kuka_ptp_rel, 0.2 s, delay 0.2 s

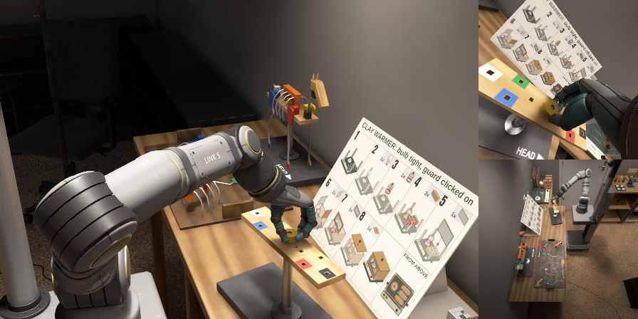R joints 100 46 124 136 -69 54 57, 402 26 205, 0 -2 -100, 100 -1 0, 14, tips 8 26 103, 19 55 105, 5 49 102. Torso joints 575. Base. Camera 39 -729 761, 30 85 -44, 94 -33 0

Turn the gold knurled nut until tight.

GRIP(20.3)
SET_thumb({thumb_x 0.7, thumb_y -1.1, thumb_z 0.2})
SET_index({index_x -0.1, index_y 2.0, index_z 0.3})
SET_middle({middle_x -0.1, middle_y 2.3, middle_z 0.6})
